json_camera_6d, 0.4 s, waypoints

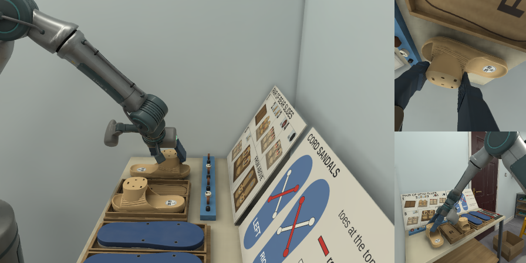R -115 78 1127, 3 50 87, -100 -1 4, 61. Base. Camera 517, 0 -94 -34
{"arm": {"position": [-0.115, 0.078, 1.127], "rotation": [-0.032, 0.868, -0.496, -0.999, -0.014, 0.040], "gripper": 0.061}, "base": [0.000, 0.000, 0.000]}

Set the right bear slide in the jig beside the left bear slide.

{"arm": {"position": [-0.120, 0.044, 1.098], "rotation": [-0.352, 0.763, -0.542, -0.910, -0.146, 0.387], "gripper": 0.049}, "base": [0.000, 0.000, 0.000]}
